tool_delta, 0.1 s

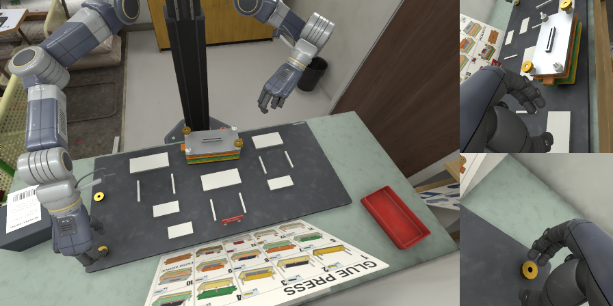R -302 594 98, 0 100 1, 24 1 -97, 35, tips 15 22 124, 24 72 125, 6 72 126, -10 40 66, -22 39 59. L 155 494 506, 0 100 0, 71 1 70, 31, tips 15 -24 124, 24 -70 125, 7 -70 125, -10 -40 66, -21 -39 60. Base. Camera 654, 4 84 54, 100 -5 0

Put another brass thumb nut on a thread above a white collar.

R491512508499500499499t500500500m500500500r500500499l500500500 L500500501500500500501t500500500i500500500m500500500r500500500l500500500 B500500500
